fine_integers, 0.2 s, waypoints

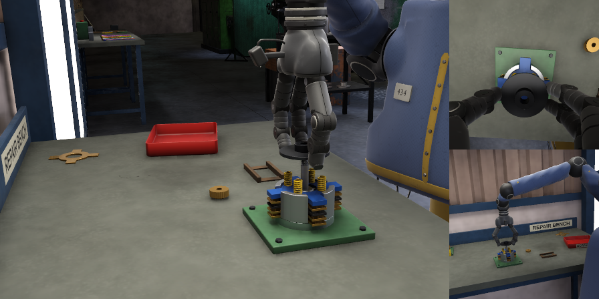R 702 273 130, 1 0 -100, -25 -97 -1, 67, tips 0 -46 177, 15 43 178, -15 43 178. Base. Camera 1171 903 347, -45 -85 -27, -88 48 -4
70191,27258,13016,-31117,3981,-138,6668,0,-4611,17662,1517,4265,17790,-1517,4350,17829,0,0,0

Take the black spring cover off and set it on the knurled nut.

70080,27252,13514,-31135,3986,-135,5167,0,-3359,17476,1517,3396,17676,-1517,3357,17706,-4,-12,0
